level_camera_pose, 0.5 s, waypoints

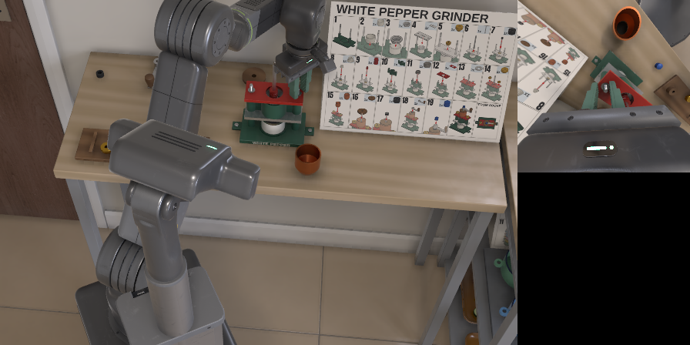R 100 1230 1140, 0 100 0, -77 0 -64, 20. Base. Camera 1372, 1 80 59, 100 -1 0
R525807535500600500423500436020 B500500500

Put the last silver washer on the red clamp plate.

R524808535500600500423500436025
